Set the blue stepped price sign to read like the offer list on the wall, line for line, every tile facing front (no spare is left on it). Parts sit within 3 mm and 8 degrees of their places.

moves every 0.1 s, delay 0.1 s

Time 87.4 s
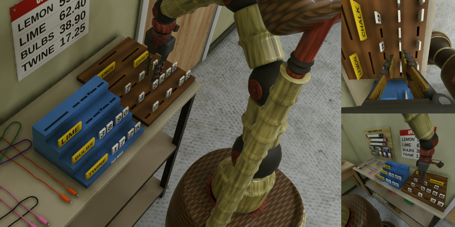C549 R531800546499600499582500443018e566657479

R530509535
R523507528
R516505519
R510502511
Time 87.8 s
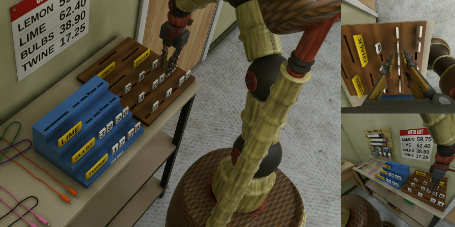C549 R544804561499600499582500443018e570662489

R504500503501500499500
hold
hold
hold
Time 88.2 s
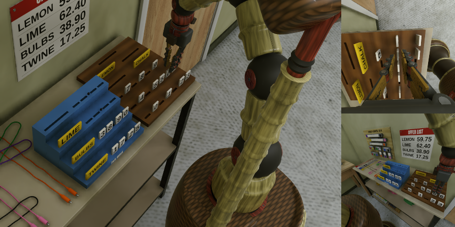C549 R546805564500600499582500443018e571663491

hold
hold
R499498498
hold
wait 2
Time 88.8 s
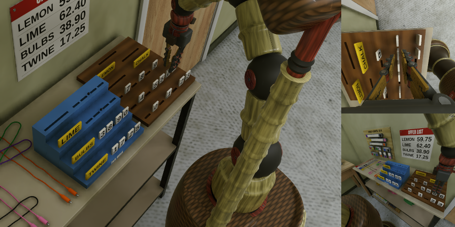C549 R546805564500600500582500443018e570663491

R500511499
R500522499500500500482
R500521498
R499509499
